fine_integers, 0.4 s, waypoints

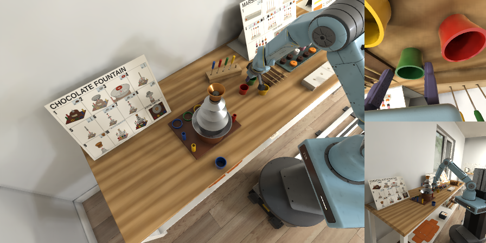R 338 -460 820, 10 -24 -97, 92 38 0, 59. Camera 659 190 1555, 4 -50 -87, -100 4 -7
33792,-45986,82019,16261,24268,-2112,5860

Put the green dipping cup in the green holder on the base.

33795,-45976,81886,16251,24263,-2114,3510
